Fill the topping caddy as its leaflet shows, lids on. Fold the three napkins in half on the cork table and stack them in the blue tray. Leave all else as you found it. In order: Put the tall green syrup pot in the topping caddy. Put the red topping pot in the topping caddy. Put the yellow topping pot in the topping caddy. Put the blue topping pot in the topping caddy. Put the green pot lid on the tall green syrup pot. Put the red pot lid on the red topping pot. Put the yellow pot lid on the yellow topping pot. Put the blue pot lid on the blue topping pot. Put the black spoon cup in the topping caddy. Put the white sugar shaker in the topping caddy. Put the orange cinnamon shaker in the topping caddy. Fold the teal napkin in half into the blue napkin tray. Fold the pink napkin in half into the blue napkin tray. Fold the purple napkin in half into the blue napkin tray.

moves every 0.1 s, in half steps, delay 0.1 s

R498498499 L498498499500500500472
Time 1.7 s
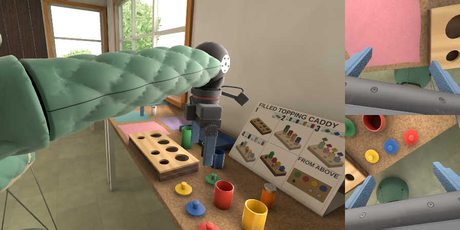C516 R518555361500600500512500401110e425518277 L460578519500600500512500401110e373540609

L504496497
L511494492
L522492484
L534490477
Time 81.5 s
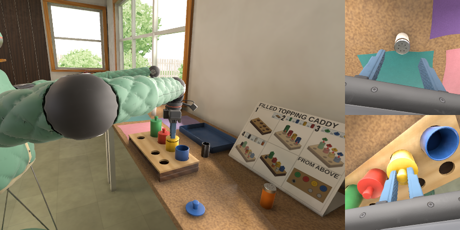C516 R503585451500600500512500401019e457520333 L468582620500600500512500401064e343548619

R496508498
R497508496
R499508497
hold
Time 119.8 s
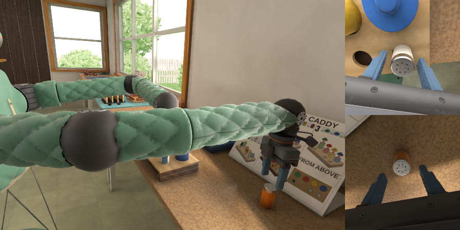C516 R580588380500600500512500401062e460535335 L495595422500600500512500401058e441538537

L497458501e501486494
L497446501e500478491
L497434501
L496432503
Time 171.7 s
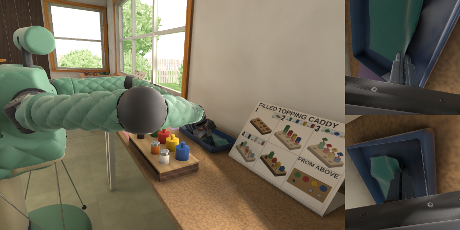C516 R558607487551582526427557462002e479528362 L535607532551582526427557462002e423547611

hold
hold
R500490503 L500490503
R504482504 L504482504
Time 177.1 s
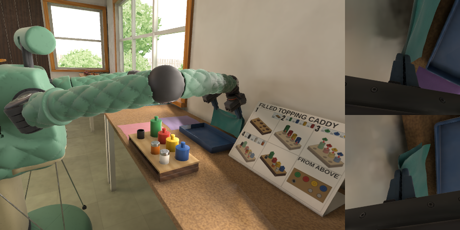C516 R598577508545586523423550460002e491518398 L575577552545587523423550461002e433538590

R480514494 L479516492
R471506489 L471508489
R465500486 L467500487
R467500484 L468498486
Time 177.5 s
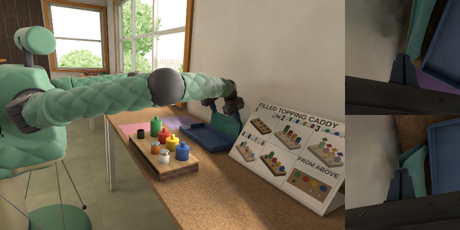C516 R594581506545586523424551460002e489518392 L571581550545586523423550461002e431539595

R467500484e499506490 L467500484
R467502484e499506490 L467502484
R468502486e499506490 L467502487
R468502489 L468502486
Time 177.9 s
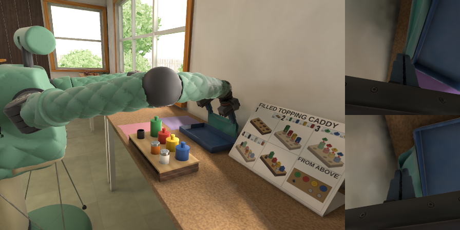C516 R587582502545586523424551460002e487517386 L564582547545586523423550461002e429539599

R468504486 L469504487
R469506485 L469506487e499506501
R471506486 L469506487e501506499
R469508487 L471506486
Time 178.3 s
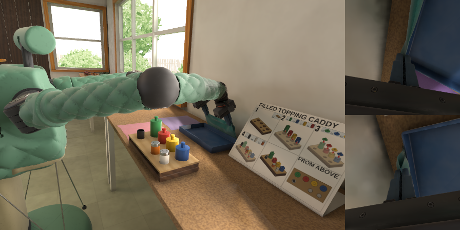C516 R580584499545586523424551460002e485518381 L558584544545586523423550461002e427538602

R469508487 L469510487
R471510489e500504494 L471512489
R474512489 L474512489
R475512490 L474512489
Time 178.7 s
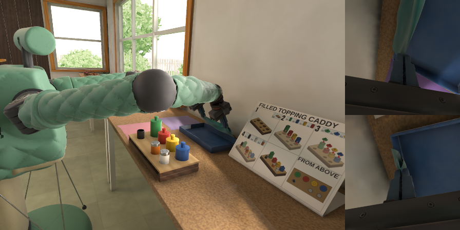C516 R574586496545586523424551460002e483518376 L552586541545586523423550461002e426539605

R476516489501500499500 L474514489
R476514489 L476514489501500499500
R476516489501500499500 L478516491
R478516491 L478518491500500497500
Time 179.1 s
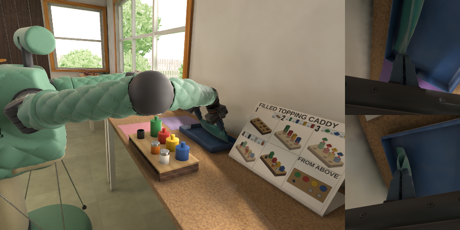C516 R570590493546586523424552461002e482521371 L547590538545586523423551461002e425541607

R476516492500500497500 L476518492500500497500
R476518492 L476518492501500499500
R481516491501500499500 L481516491501500499500
R482514492501500499500 L483514491500500497500
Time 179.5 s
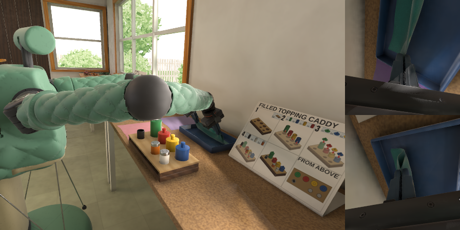C516 R565595491547585524425553461002e481523367 L542595536546585524424552461002e424543609

R485514495500500497500 L483514494500500497500
R485514495502500496500 L485516495500500497500
R485514495 L486516497503500497500e506510492
R486516494501500499500e504506504 L485516495503500497500
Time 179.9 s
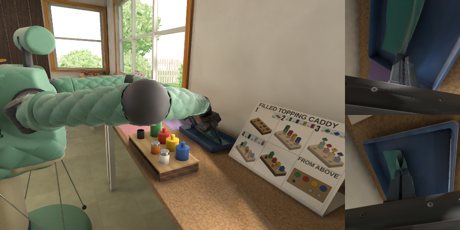C516 R562599490549584525426555462002e480525365 L540599534548584524425554462002e423545610

R486516494501500499500e504506504 L485514492
R485514495500500497500 L485514495500500497500
R485516495500500497500 L485516495
R485516495 L486516497500500497500
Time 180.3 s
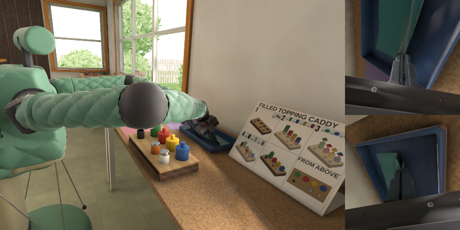C516 R559604488550583525427556462002e479526363 L536604532550583525426556462002e423546611

R487514495501500499500 L487514495
R490508495 L489510497501500499500
R493502498501500499500 L493504498
hold
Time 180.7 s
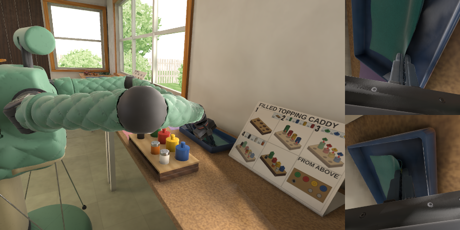C516 R558607487551582526427557463002e478528361 L535607532551582526427557463002e423548611

hold
R497494500499500499515 L499494501500500500515
R497494500
L497494500
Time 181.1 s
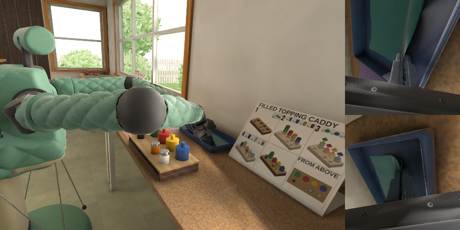C516 R557606487551582526427558463017e478528361 L535606532551582526427557463017e423548611

hold
hold
hold
R493488498 L493490498
R489480497 L489482497
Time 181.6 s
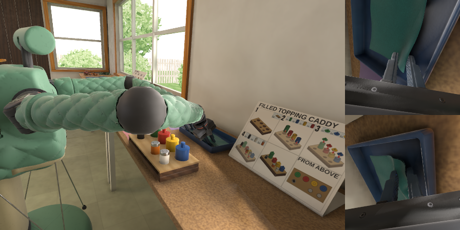C516 R557605487551582526427558463017e478528361 L534605531551582526427557463017e423547611

R486478497 L489478497
R487478498 L489478497
R489476497 L489478497
R489476497 L487476498
